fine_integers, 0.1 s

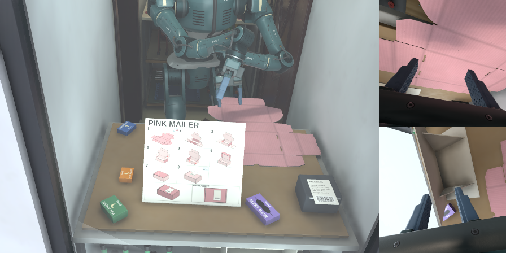R 662 -125 1116, 39 -43 -82, -82 25 -52, 41. L 406 17 917, 43 4 -90, 9 99 9, 80. Base. Camera 1731 -517 1769, -79 22 -57, 24 97 4
66212,-12505,111616,-16274,24190,-9194,4065,40569,1656,91683,1490,26966,932,8000,0,0,0

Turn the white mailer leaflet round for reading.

66099,-12479,111707,-16262,24165,-9201,4065,40453,1688,91751,1489,26944,936,8000,1940,-772,328
